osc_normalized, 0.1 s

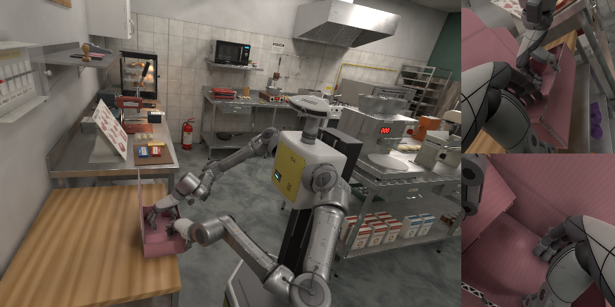R 657 -57 18, 1 0 -100, 100 2 1, 58, tips 12 12 133, 25 87 135, 6 87 135, -12 89 131. L 599 89 61, 12 -27 -96, -48 83 -29, 70, tips 12 -8 134, 25 -94 135, 6 -95 135, -11 -95 131. Base. Camera 731 831 785, -33 -85 -40, -94 31 13

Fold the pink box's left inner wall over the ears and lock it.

[0.000, 0.000, 0.000, 0.000, 0.000, 0.000, -0.12, 0.000, 0.000, 0.000, 0.000, 0.000, 0.000, 0.000, 0.000, 0.000, 0.000, 0.000, 0.000, 0.017, -0.001, -0.015, 0.063, -0.030, -0.088, -0.30, 0.001, -0.016, 0.000, 0.000, 0.007, 0.000, 0.000, 0.000, 0.000, 0.000, 0.011, 0.000, 0.000, 0.000, 0.000]
